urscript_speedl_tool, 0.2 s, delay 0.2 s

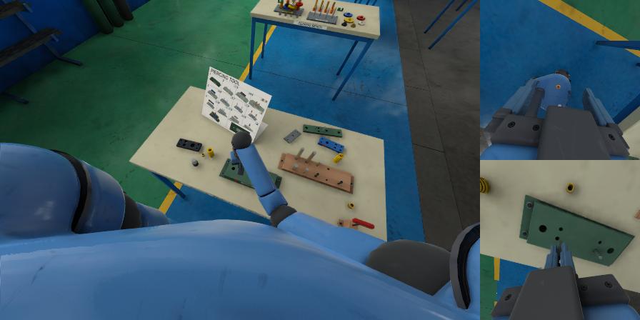R 6 726 351, 0 100 0, 99 0 15, 8. L -524 754 21, 0 100 0, 14 0 99, 94. Base. Camera 831, 0 88 47, 100 0 0

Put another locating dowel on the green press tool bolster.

speedl(in_tool([0.000, 0.000, 0.000, 0.00, 0.00, 0.00]), a=5) # right
rq_move(254) # right
speedl(in_tool([0.000, 0.000, 0.000, 0.00, 0.00, 0.00]), a=5) # left
rq_move(0) # left
set_base([0.000, 0.000, 0.00])
